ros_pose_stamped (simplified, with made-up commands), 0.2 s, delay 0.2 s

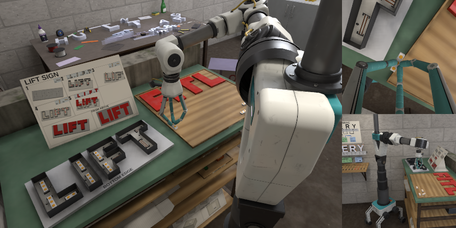R 308 -362 939, 0 0 -100, -57 -82 0, 5, tips 0 -11 199, 5 6 198, -5 6 197. Base. Camera 98 352 1549, 23 -76 -60, -96 -27 -3
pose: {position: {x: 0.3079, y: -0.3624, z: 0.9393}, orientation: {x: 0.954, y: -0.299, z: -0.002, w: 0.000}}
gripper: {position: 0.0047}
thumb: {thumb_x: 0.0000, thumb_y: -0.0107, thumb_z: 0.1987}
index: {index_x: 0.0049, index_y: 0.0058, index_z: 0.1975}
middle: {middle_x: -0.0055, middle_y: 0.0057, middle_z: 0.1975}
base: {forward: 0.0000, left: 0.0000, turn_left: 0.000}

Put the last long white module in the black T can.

pose: {position: {x: 0.3767, y: -0.3034, z: 0.9397}, orientation: {x: 0.957, y: -0.290, z: -0.002, w: 0.000}}
gripper: {position: 0.0000}
thumb: {thumb_x: 0.0000, thumb_y: -0.0024, thumb_z: 0.1957}
index: {index_x: -0.0003, index_y: -0.0001, index_z: 0.1951}
middle: {middle_x: -0.0011, middle_y: 0.0001, middle_z: 0.1951}
base: {forward: 0.0001, left: 0.0000, turn_left: 0.000}
